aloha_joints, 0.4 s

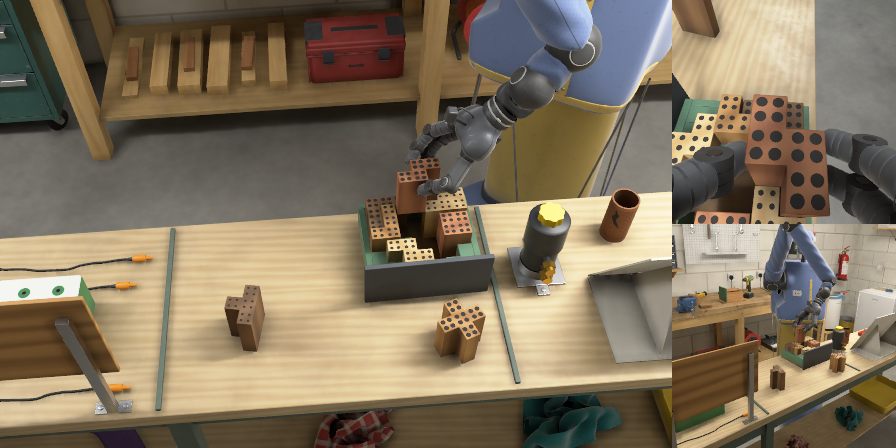R joints 139 -4 -128 128 -73 14 -13, 613 -85 176, 37 -54 -75, -82 -57 1, 49, tips 0 -35 176, 15 36 178, -15 36 178. Torso joints 614. Base. Camera 1534 279 1258, -53 -33 -78, -49 87 -3
[2.429, -0.072, -2.239, 2.232, -1.281, 0.244, -0.226, 0.32, 0.000, -0.035, 0.176, 0.015, 0.036, 0.178, -0.015, 0.036, 0.178, 0.614, 0.000, 0.000, 0.000]

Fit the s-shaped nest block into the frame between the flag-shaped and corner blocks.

[2.437, -0.096, -2.268, 2.233, -1.239, 0.239, -0.212, 0.23, 0.000, -0.014, 0.170, 0.015, 0.019, 0.174, -0.015, 0.018, 0.173, 0.614, 0.000, 0.000, 0.000]
